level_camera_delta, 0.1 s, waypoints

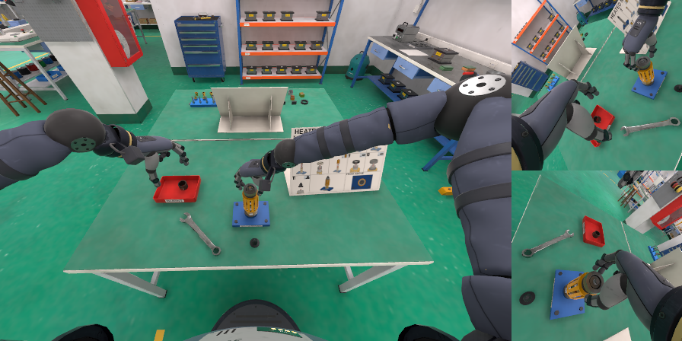R -19 501 367, 0 100 0, -90 0 44, 53, tips 15 12 125, 24 81 126, 6 80 126, -10 40 66, -21 39 59. L -238 376 337, 0 100 0, -49 0 -87, 80, tips 15 1 125, 24 -94 126, 6 -94 125, -10 -41 67, -21 -39 60. Base. Head 0 48. Camera 685, 0 74 67, 100 0 0

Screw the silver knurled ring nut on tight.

R501499502500455500501t500498500i500499500l500500500 L501500500501500500500t500500500i500500500m500500500r500500500l500500500 E499498
